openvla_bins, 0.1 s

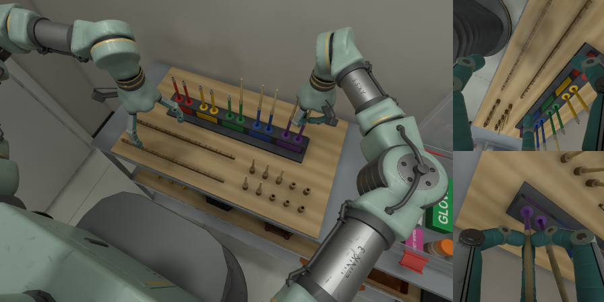R 225 -86 704, 2 49 87, -94 -28 18, 6, tips 0 -13 131, 9 6 131, -8 5 131. L -195 -79 655, 4 46 88, -58 -71 40, 124, tips 0 69 147, 61 -35 147, -61 -35 147. Base. Camera 1565, -4 -46 -89

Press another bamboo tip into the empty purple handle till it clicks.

128 120 114 128 128 128 22 128 127 128 129 129 128 127 129 128 139 134 128 128 128 128 193 128 127 128 124 130 128 131 130 128 128 128 128
